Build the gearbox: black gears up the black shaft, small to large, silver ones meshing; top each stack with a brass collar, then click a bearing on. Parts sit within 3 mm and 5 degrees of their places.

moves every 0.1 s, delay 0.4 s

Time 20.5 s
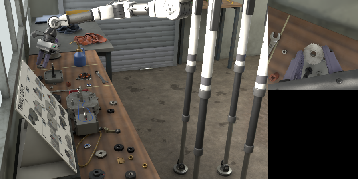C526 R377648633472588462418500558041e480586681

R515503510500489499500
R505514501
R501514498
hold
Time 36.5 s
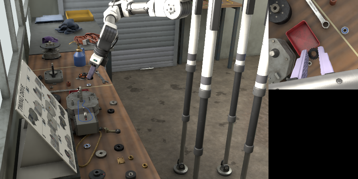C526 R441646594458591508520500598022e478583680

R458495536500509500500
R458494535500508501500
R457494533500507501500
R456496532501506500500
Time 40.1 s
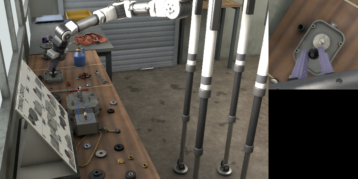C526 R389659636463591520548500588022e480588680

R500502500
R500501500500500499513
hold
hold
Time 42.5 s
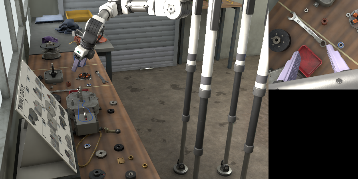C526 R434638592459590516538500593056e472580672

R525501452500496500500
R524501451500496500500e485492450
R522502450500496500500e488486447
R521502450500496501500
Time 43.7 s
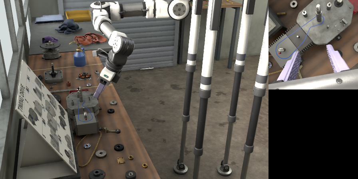C526 R464641528455589510520499598056e459576607

R506506446500496500500
R504508446499496500500
R502511447499496501500
R501515449499497501500
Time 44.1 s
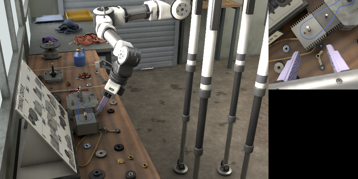C526 R468644505454589507514499599056e466578586

R499526458
R497536470499498500500
R496535484
R496526495
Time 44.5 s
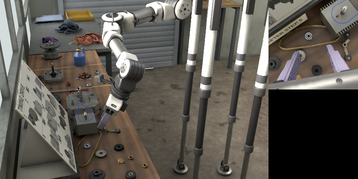C526 R470649482453588505509499600056e478581567

R497514500
hold
hold
R500500500
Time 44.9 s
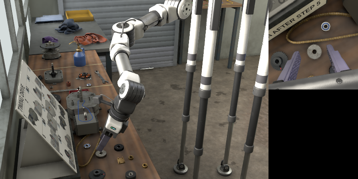C526 R469662474453588504507500600056e487588559

R500501500
R500509500
R499516500
R499516500
R500511499
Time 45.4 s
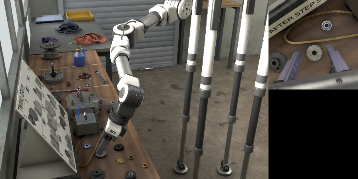C526 R469663474453588503507500600056e487589559

R500505500
hold
R500500500
R500500500500500500460
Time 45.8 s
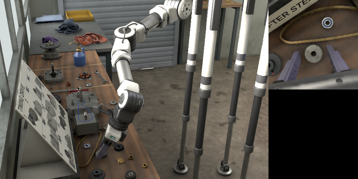C526 R469669474453588503507500600056e489592559

R500500500500500500460
R500500500500500500460
R500500500500500500460
R500500500500500500463
hold
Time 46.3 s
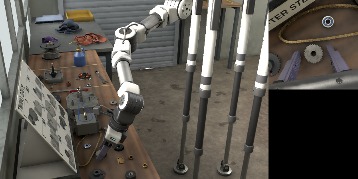C526 R469670474453588503507500600052e489592559

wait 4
R500488500
R500474502
R499461509500499500500
R499456519500498500500
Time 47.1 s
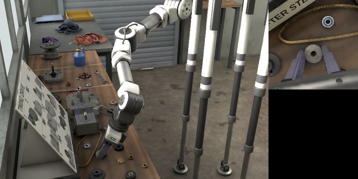C526 R469670474453588503507500600036e489592559

R498462532500496500500
R497472543501494500500
R496482550501492500500
R495488552501491500500
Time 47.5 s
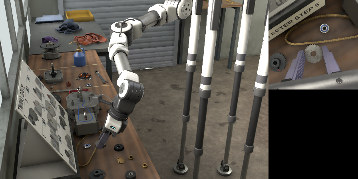C526 R469655478453588502505501600036e481584564

R494491552501490500500
R494491552501488500500
R492491552500487500500
R491492553500488500500
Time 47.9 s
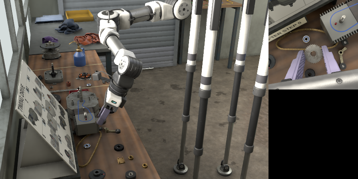C526 R467646498453588497494500600036e467578585

R489492552501488500500
R488492551501487499500
R487492551501487499500
R486493551500488500500
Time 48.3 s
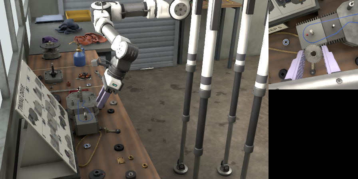C526 R463642520454588488476501597036e459573611

R484494550500488500500
R483494549501488500500e519484565
R482494549501488500500e525482563
R480494549500487500500e531484561
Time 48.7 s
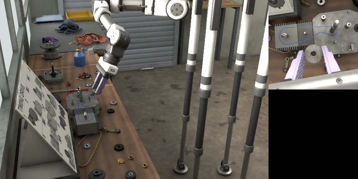C526 R458639542457588480458500591036e459567640

R478495548500487500500e534485557
R478495547500488500500e535485548
R476496547501488500500
R475497547501487500500
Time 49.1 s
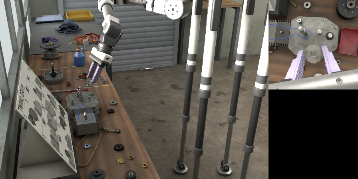C526 R449636563462588472442500581036e470561667

R474497546500487500500
R472497544500488500500
R471497543500488500500
R470498543501487500500
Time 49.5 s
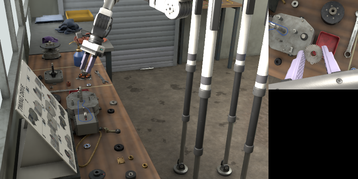C526 R439634584468588466428500569036e485555686

R469499543501487500500
R468499541500487500500
R467500540500487501500
R466500540500487501500
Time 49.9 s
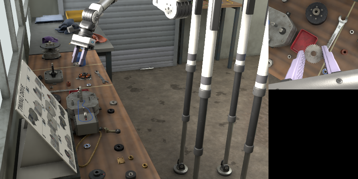C526 R426633603475588461416500555036e495556695

R465500539500488500500
R463501537501489500500
R462503536501491501500
R462506536500493501500
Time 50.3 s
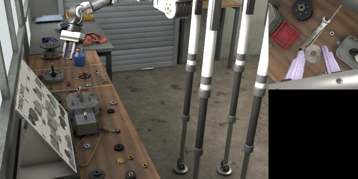C526 R412633620482588456407500538036e496565697

R466516532500495500500
R471526525501496500500
R482529513501498501500
R493524504
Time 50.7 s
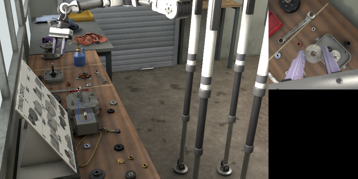C526 R395635636489588454403500525036e488573691

R498514500
hold
hold
hold
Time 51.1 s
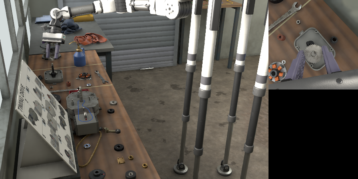C526 R387646643490588454402500521036e482580684

R501503500
R501506500
R500509500
R499509500
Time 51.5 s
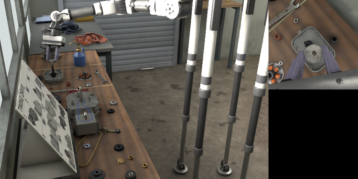C526 R387647643490588454402500521036e482580684

R500509500
R500507501
R500504501
R500502500
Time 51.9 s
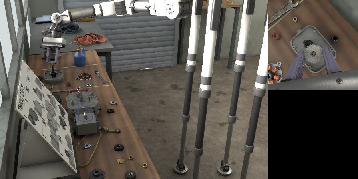C526 R387650642490588454402500521036e481582684

hold
hold
R500513500
R500525500
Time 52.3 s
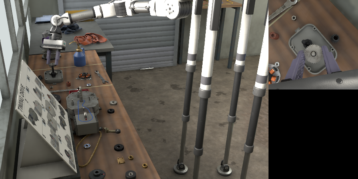C526 R387652643490588454402500521036e481583683

R500525500
R500516500
R500506500
hold
R500502500
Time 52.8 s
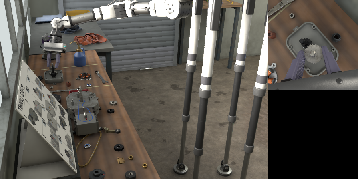C526 R387659643490588454402500521036e481588682

hold
hold
R500501500
R500501500500500500512
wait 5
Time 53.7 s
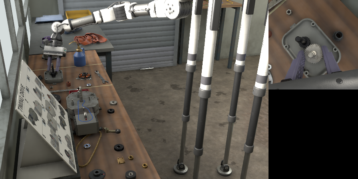C526 R387662643490588454402500521036e481589681

R500497501
R501486504
R503473507
R508461508500500500497
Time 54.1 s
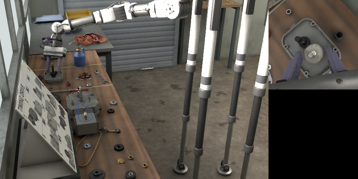C526 R387662643490588454402500521048e481589681

R514458504
R526472489500501499500
R537491474500503499500
R541503466501505500500
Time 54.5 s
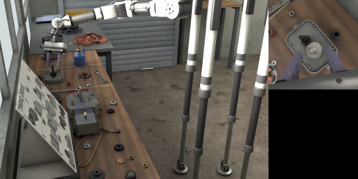C526 R389651645489588454402499521048e483583685

R541505465501507500500
R540505464501509499500
R539506463501509499500
R539506462501509499500
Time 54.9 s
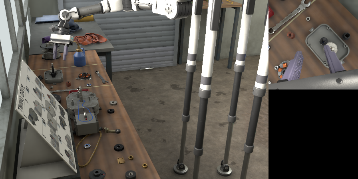C526 R403645636488589456403499526045e493577695

R538505462501510499500
R537505462501510499500
R537505461501510499500
R536505460501510499500
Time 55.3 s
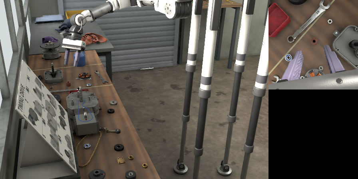C526 R420647620482590459408499538045e499570699

R535505459501510499500
R534505459500510499500
R534506459500510499500
R533505458501511499500
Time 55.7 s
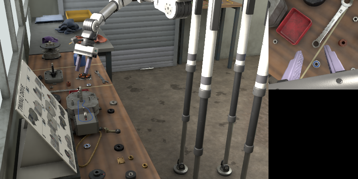C526 R436649604478591464414499552045e495563696

R533505457501511499500
R532505457501510499500
R531505456501510498500
R530505455501510498500
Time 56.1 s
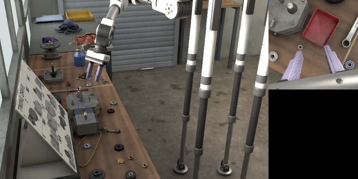C526 R451651586474591469423500564045e485569689

R529506455500508499500
R525512456500506500500
R518519460500505500500
R507522473
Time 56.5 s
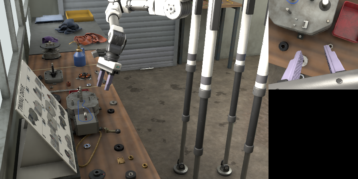C526 R465653567472592475433500575045e471580670

R498521486
R497513495
hold
hold
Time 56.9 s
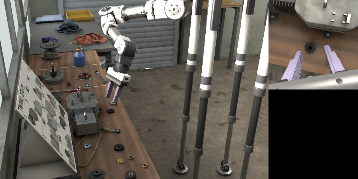C526 R473661551470593477439500579045e464591650

hold
R499507500
R499514500
R500514500
R500510500
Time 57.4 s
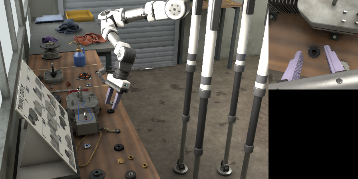C526 R472664550470593477439500579045e464593649

R500505500
hold
hold
R500500500500500500460
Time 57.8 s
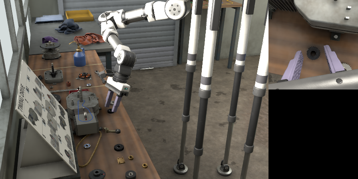C526 R472669550470593477439500579045e465596649

R500500500500500500460
R500500500500500500460
hold
R500500500500500500463
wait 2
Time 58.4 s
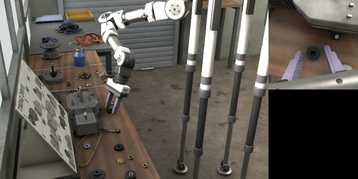C526 R472669550470593477439500579044e465596649

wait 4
R500486502
R498472506
R491469521500503500500
R484474537500506499500e510476538
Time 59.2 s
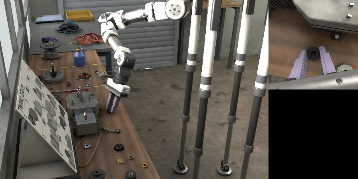C526 R472669550470593477439500579027e465596649

R479482547500511500500
R477489550500514500500
R474492550500517500500
R471492549500518500500
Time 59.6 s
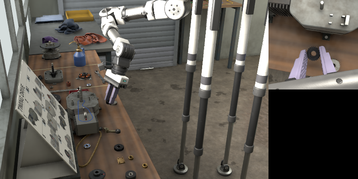C526 R468658558469593478442500582027e466588659

R469492548501518500500
R468492547501518500500
R466491545500518500500
R464491544500518500500e518489520
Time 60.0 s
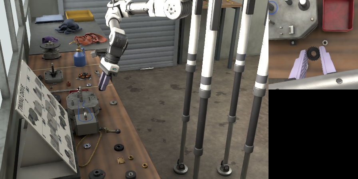C526 R457653580465593486463501593027e477583678

R462491542500517500500e513488513
R460491540500517500500e509492508
R458492538500518500500
R457491536500518501500
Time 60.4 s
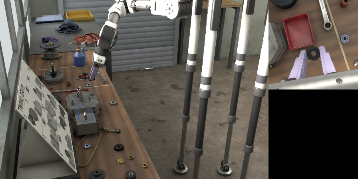C526 R442650599463593496490500599027e486579689

R456491533501517501500
R455491531501517500500
R453492529500517500500
R452492528500516501500
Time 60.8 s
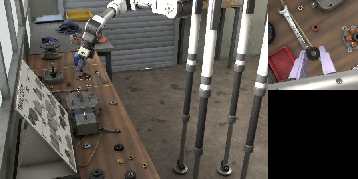C526 R424646616463593505516501599027e489576691

R452495526500512501500
R454499522500508501500
R468509515
R483516508
